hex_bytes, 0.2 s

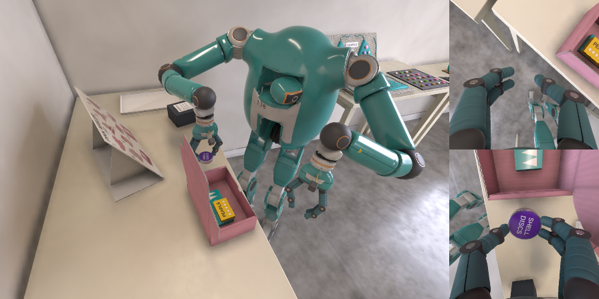R -46 582 634, 1 100 0, -92 0 -40, 47, tips 0 -32 146, 12 34 147, -12 31 147. L 249 563 394, -18 95 -25, -84 -2 55, 33, tips 0 26 145, 12 -24 146, -12 -24 146. Base. Camera 699, 3 66 75, 100 -4 0

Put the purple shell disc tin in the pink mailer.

A57807819800800800BDF800800800800800800800800800800800800800800800BD6800800800800800800800800800800800800
